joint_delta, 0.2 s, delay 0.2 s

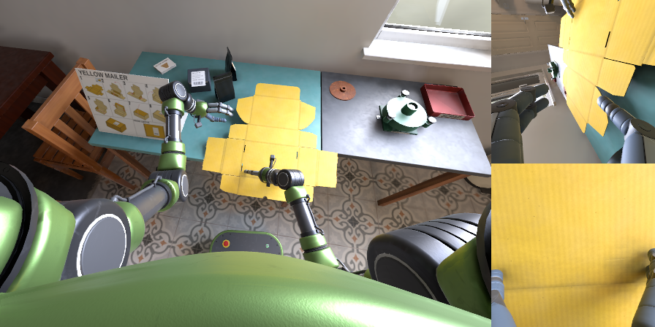R joints -17 -16 107 33 -59 91, 446 -83 775, 44 -5 -90, -7 -100 3, 126, tips 0 -103 127, 12 102 129, -12 103 128. L joints 8 25 79 28 -95 -97, 639 119 944, 7 -92 -40, 19 40 -90, 72, tips 0 45 145, 12 -44 147, -12 -44 147. Torso joints 638. Base. Camera 94 4 1622, 43 2 -90, 5 -100 0

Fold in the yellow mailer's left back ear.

R497500497495500503500t500502501i500500500m500499501 L502496452499545474501t500500500i500500500m500500500 B500500500
